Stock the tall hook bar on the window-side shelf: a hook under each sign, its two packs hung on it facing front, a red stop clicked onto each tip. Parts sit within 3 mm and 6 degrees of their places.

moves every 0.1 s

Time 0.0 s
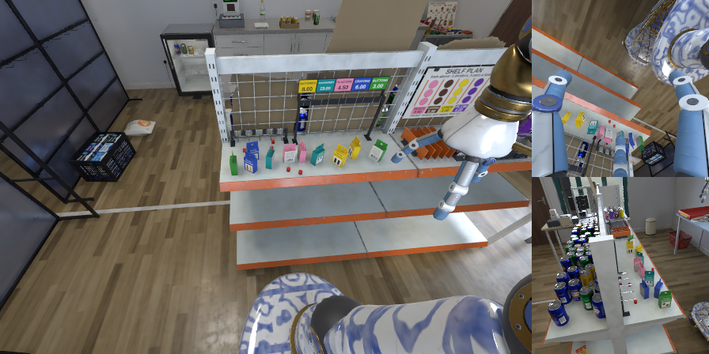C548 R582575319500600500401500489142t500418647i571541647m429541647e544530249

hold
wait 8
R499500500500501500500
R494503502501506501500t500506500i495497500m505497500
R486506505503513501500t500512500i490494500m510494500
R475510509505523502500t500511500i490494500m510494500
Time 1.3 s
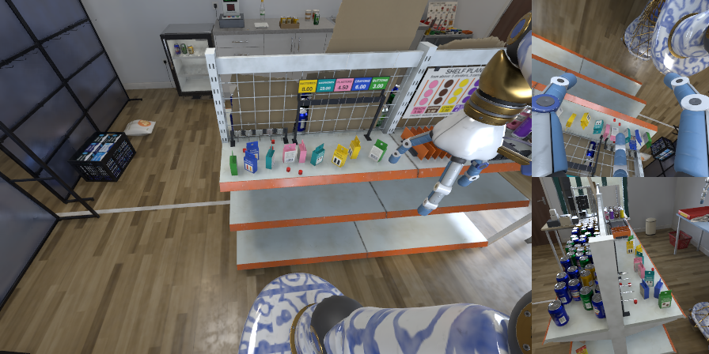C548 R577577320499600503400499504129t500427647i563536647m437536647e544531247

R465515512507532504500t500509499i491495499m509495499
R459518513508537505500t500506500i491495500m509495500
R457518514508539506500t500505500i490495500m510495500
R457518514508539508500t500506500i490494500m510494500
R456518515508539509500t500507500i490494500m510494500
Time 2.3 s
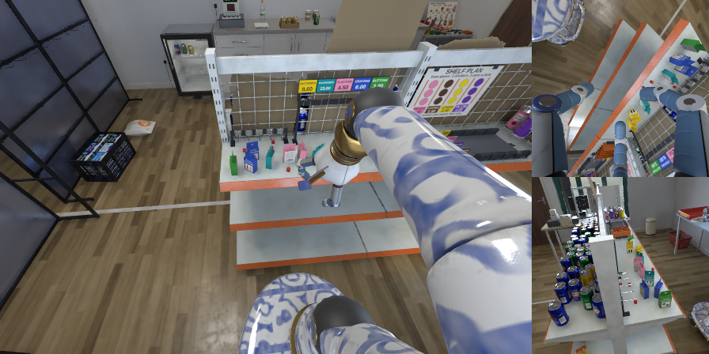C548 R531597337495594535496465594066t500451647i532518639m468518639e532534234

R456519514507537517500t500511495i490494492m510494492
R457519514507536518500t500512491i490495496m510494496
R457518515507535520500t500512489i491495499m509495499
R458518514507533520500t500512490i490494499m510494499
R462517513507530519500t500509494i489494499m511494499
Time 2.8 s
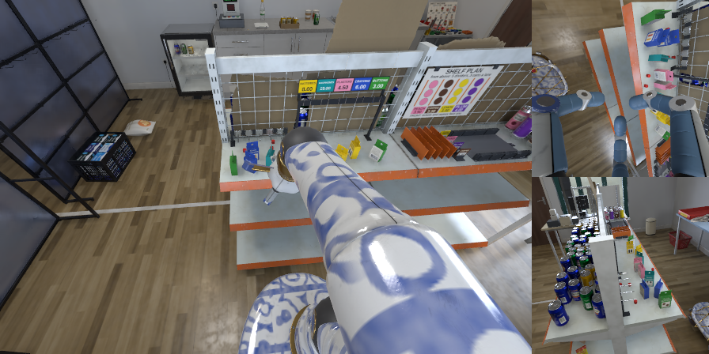C548 R507608345493586550566466567031t500470634i517510633m483510633e523534235

R472512510505522514500t500507498i490494500m510494500
R483507506503513509500t500505500i495497500m505497500e497499504
R491503503502506505500t500505500i497498500m503498500e503499502
Rt500506500
Rt500510500
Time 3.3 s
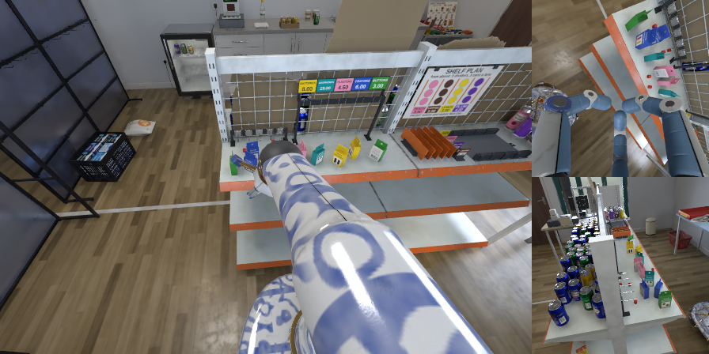C548 R500610347493583555580472553013t500479633i510506633m490505633e520534237

Rt500505499i499499499m501499499
Rt500503498i495497497m505497497
Rt500503500i499500500m501500500
Rt500505501i501501501m499501501
B501499500
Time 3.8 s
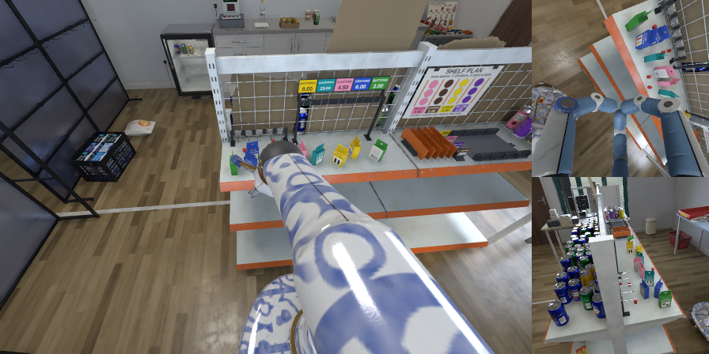C548 R500610348493583555580472553006t500487633i509505632m492505632e520534237

Rt500502499i498499499m502499499 B506497500
Rt500502500i501500500m499500500 B513492500
B521487500
Ri501501501 B529483500
Rm500501500 B535479500
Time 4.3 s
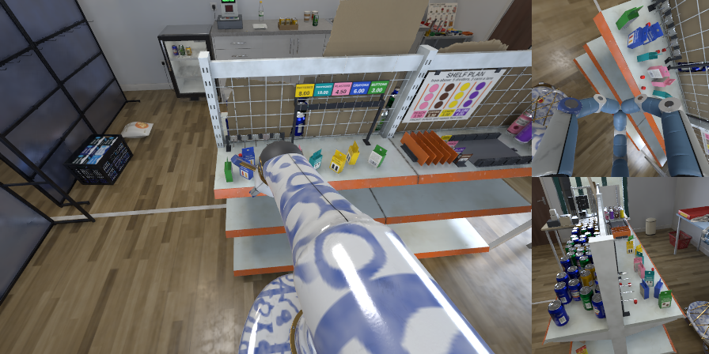C548 R501610348493583555580472553005t500490633i509505633m491505632e519534235

B540476500
B543474500
B545472500
B545472500
B544474500
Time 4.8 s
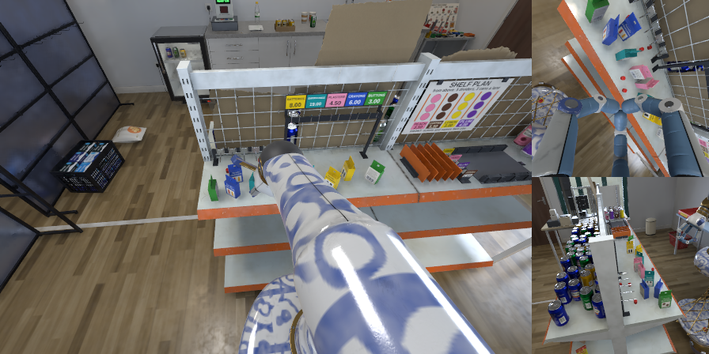C548 R500610347493583555580472553005t500490633i509506633m491506632e518534234

B541476500
B536478500
B530481500
B523486500
B515491500
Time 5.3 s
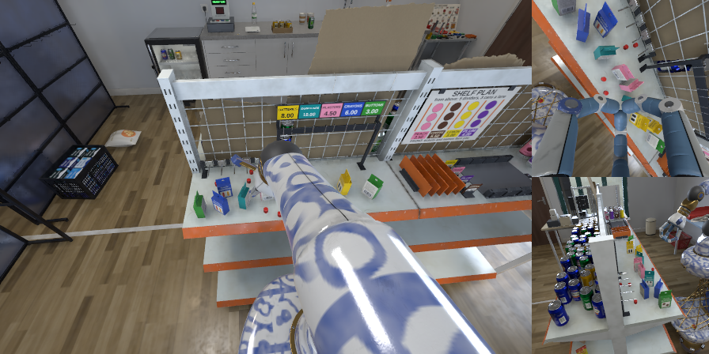C548 R500610347493583555580472553005t500490633i509506633m491506632e519534235

hold
hold
hold
hold
hold
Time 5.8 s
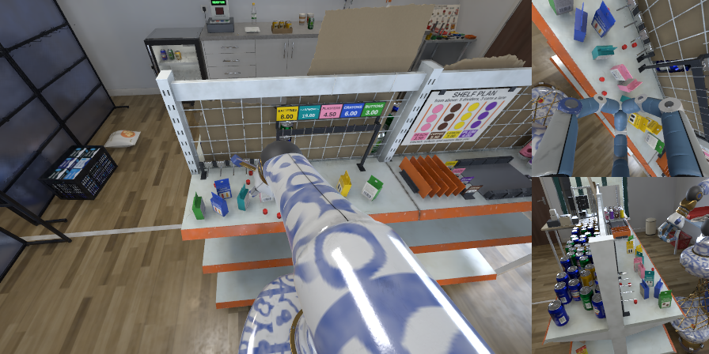C548 R500610347493583555580472553005t500490633i509506633m491506632e520534237

hold
R499503507
R498506517
R495512530
R494516540
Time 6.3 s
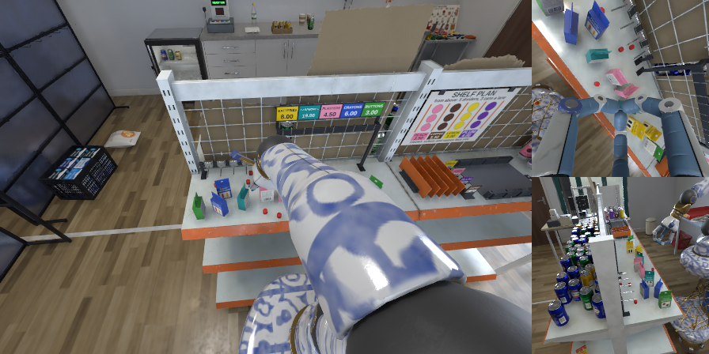C548 R499614357493584554580472553005t500490633i509506633m491506632e520531247

R494518544500500500500
R493517543
R492515544e541503570
R491516549e540512574
R491520553e524519571
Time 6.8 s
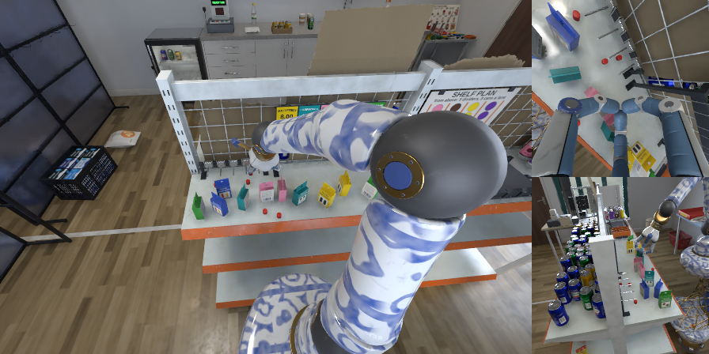C548 R495624383493584553580473553005t500490633i509506633m491506632e536531284

R491522553e511524563
R491521550e503526554
R493521546e498526546
R495520538e496523536
R496519527e495519526
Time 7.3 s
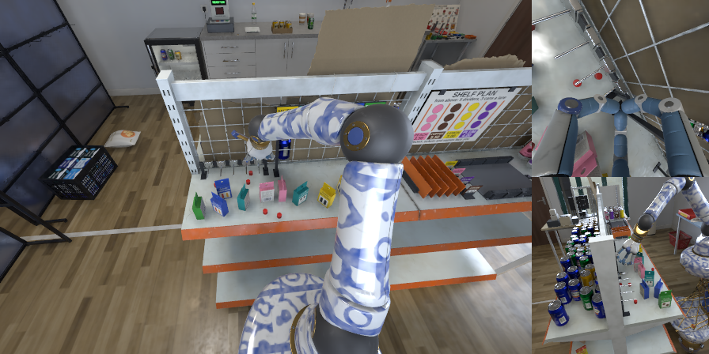C548 R491636407493584553580473553005t500490633i509506633m491506632e539545313

R498516517e496513517
R499511509e497507510
R499506504e497503504
Re498501501
hold
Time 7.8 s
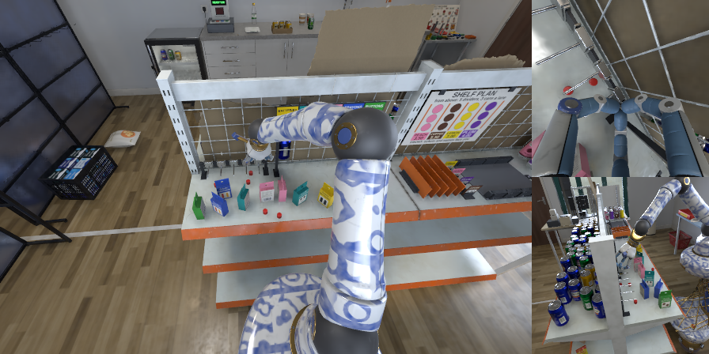C548 R490640411493584554580473553005t500490633i509506633m491506632e538550319

hold
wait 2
Ri504502504
Ri505503505
Ri505503505
Ri505502504
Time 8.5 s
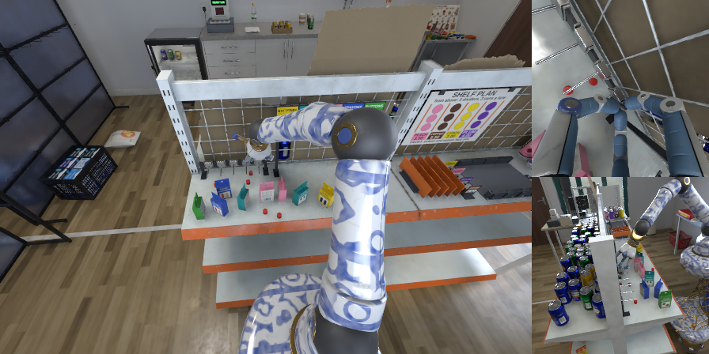C548 R490640411493584554580473553009t500490633i514508638m491506632e538549318

Ri504502504
Ri504502504
Ri503502504
Ri504502503
Ri504502503
Ri504502503
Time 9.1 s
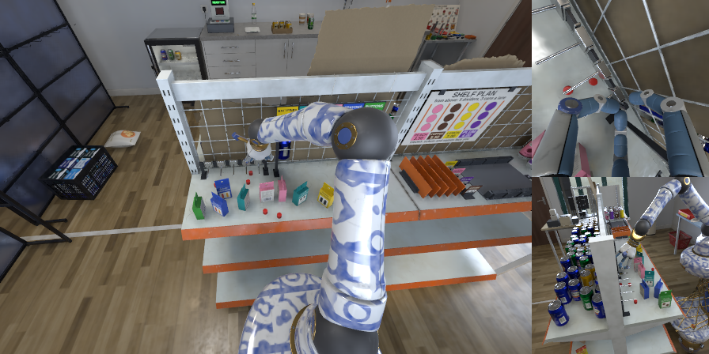C548 R490640411493584554580473553014t500490633i521512644m491506632e538549318

hold
Ri501501501
R500501500
R500504501
R500508503500501500500
R500514505
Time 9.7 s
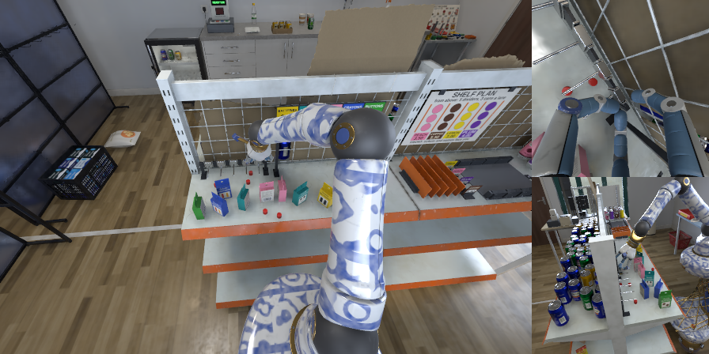C548 R490642411493584554581473553016t500490633i523513646m491506632e537550320

R501518506499500500500
R501517505
R501515504
R500512502
R499509502
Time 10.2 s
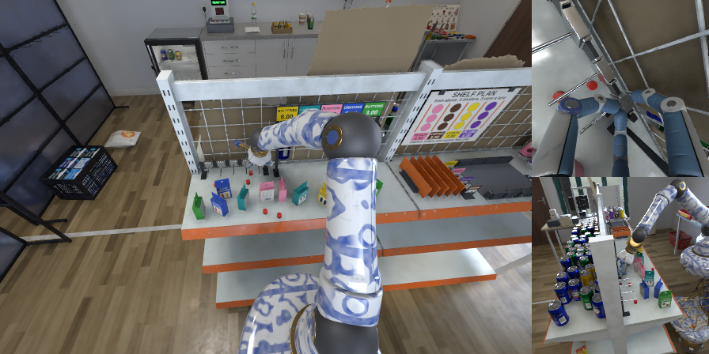C548 R491651414493584553581473553016t500490633i523513646m491506632e536555324

R500504502e502505504
R500501503
hold
hold
Ri494496501
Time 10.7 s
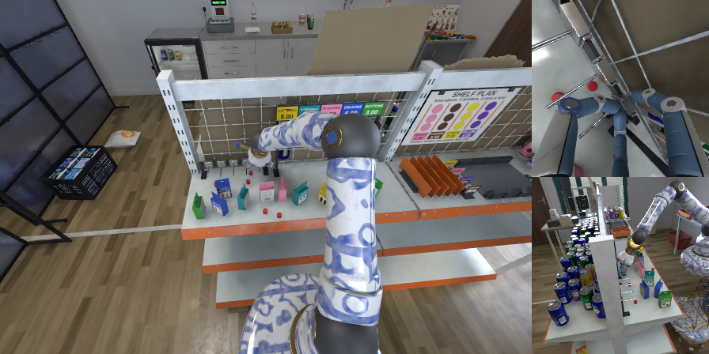C548 R491652414493584554580473553015t500490632i523513647m491505632e536556325

hold
Ri494496501
Ri492496500
Ri492496499
Ri491495498
hold
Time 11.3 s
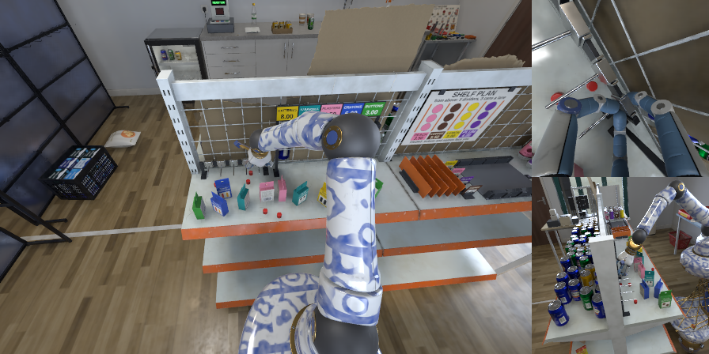C548 R491652414493584554580473553009t500489632i515509649m491504632e536556325

hold
hold
R500494502
R500487502
R499480502
R500477502
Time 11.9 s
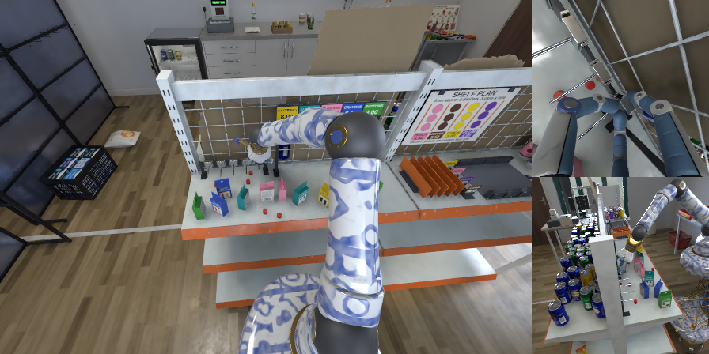C548 R490646414493584554580473553010t500489633i515508649m491505632e537554323

R500478502
R501483500
R506489495
R514492489
R526490479501500500500
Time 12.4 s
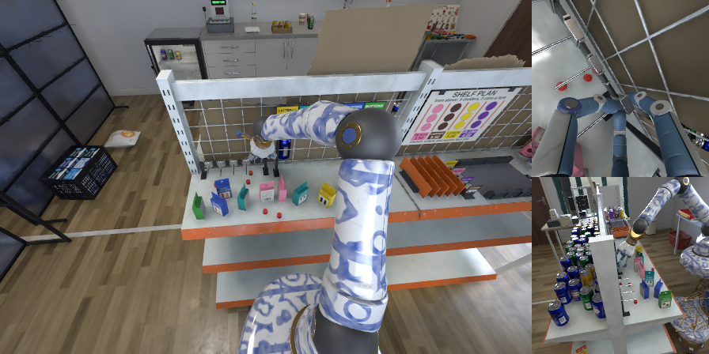C548 R495638411493584554580473553010t500489633i515509649m490505632e540550318

R536487470
R542486465501500500500e520475459
R545486465501500500500
R547485471
R548484480500500500500
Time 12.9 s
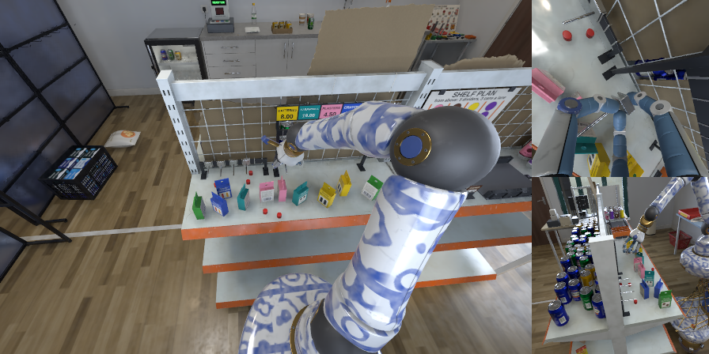C548 R519630394493582557580471552010t500489633i515509649m490505632e548537296

R551483493501500500500e527496475
R554482504501500500500
R555481511501499500500
R555480513502499500500
R555480512502500500500e538515491
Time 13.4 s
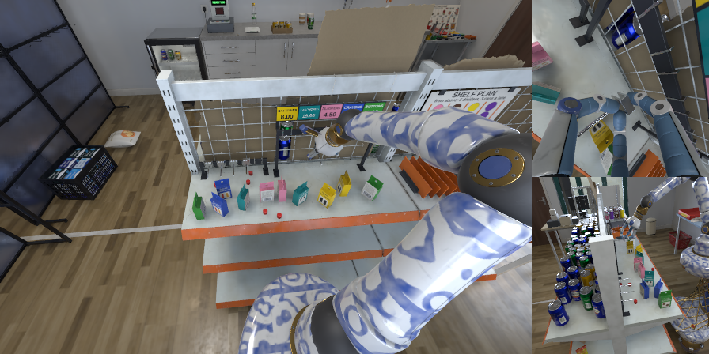C548 R549620398492580559580469552010t500489633i515509649m490505632e566539286

R555480512502500500500
R555481513503500501500
R554481513
R554480513502500500500
R554480513503500499500e526522503
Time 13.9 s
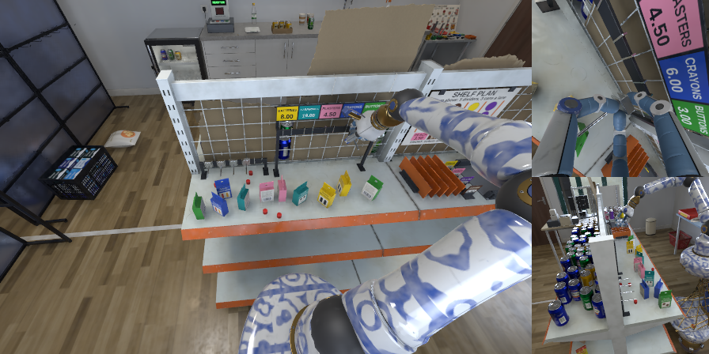C548 R579608405491578562580468551010t500489633i515509649m490505632e584549285

R552482513503500499500
R548484514502500500500
R535490516502500500500
R521496517
R509500514
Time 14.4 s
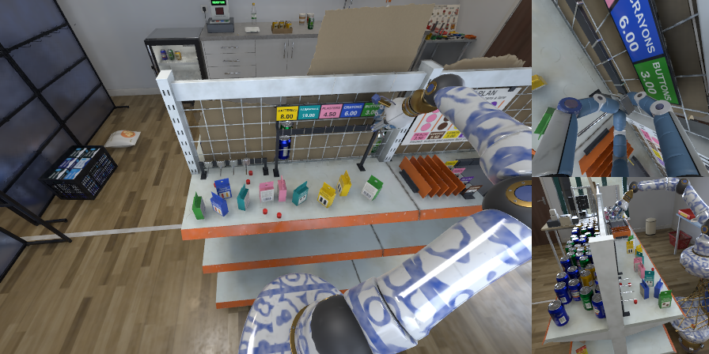C548 R599603413490576564580467551010t500489633i515509649m490505632e592560291

R501502510
hold
hold
hold
hold
hold
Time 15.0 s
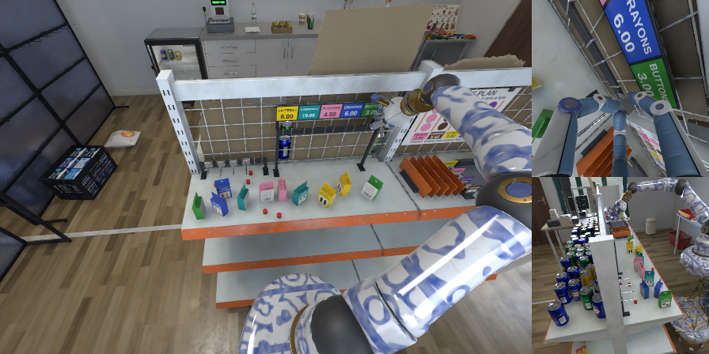C548 R599603415491576565580467550010t500489633i515509649m490505632e592561294

hold
hold
R500502505501499500500
R500505510502499501500
R500507511502499502500
R500507509502499501500
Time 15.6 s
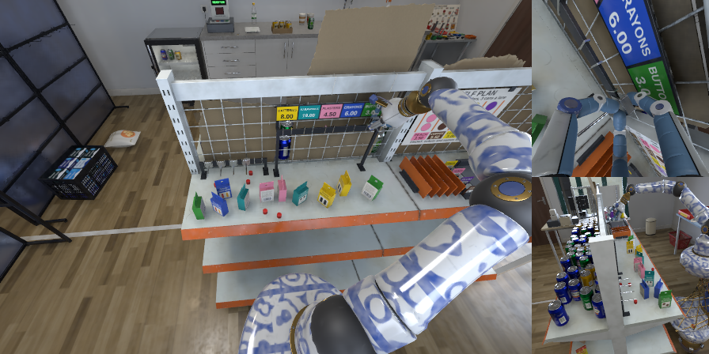C548 R599606418489574566580467551010t500489633i515509649m490505632e593564296

R500506507501499500500
R499504505
R499502505
R500500504
R500502503
